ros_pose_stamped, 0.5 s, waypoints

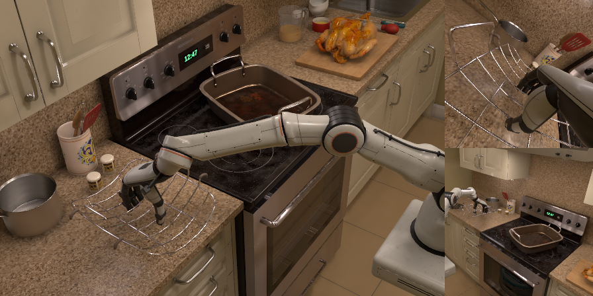R 785 438 66, 1 2 -100, 100 2 1, 89, tips 22 9 176, 30 120 178, 5 119 178, -18 118 173, -39 117 155. Camera -126 1177 1126, 51 -62 -59, -80 -60 -5
pose: {position: {x: 0.7854, y: 0.4377, z: 0.0661}, orientation: {x: -0.700, y: -0.714, z: -0.011, w: 0.003}}
gripper: {position: 0.0887}
thumb: {thumb_x: 0.0218, thumb_y: 0.0094, thumb_z: 0.1764}
index: {index_x: 0.0301, index_y: 0.1199, index_z: 0.1779}
middle: {middle_x: 0.0053, middle_y: 0.1189, middle_z: 0.1777}
ring: {ring_x: -0.0177, ring_y: 0.1180, ring_z: 0.1729}
little: {little_x: -0.0392, little_y: 0.1173, little_z: 0.1546}

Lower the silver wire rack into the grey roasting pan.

pose: {position: {x: 0.7783, y: 0.4342, z: 0.0889}, orientation: {x: -0.700, y: -0.714, z: -0.010, w: 0.004}}
gripper: {position: 0.0738}
thumb: {thumb_x: 0.0224, thumb_y: 0.0334, thumb_z: 0.1754}
index: {index_x: 0.0299, index_y: 0.1062, index_z: 0.1769}
middle: {middle_x: 0.0055, middle_y: 0.1115, middle_z: 0.1767}
ring: {ring_x: -0.0176, ring_y: 0.1151, ring_z: 0.1728}
little: {little_x: -0.0390, little_y: 0.1168, little_z: 0.1547}
